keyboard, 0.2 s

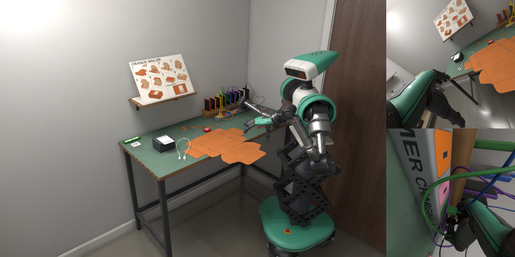R 438 866 2323, 68 53 51, -59 -1 81, 2, tips 15 34 105, 18 60 109, 6 44 64, -10 41 57, -21 41 52. L 304 635 1274, -23 96 15, 82 27 -51, 96, tips 15 12 123, 21 -106 124, 4 -106 125, -13 -107 122, -28 -104 102. Base. Camera 1763, -2 42 91, 100 4 0

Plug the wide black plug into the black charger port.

R> f1 x2 thumb 0 5 -4 index 1 -4 -4 middle 0 1 -1
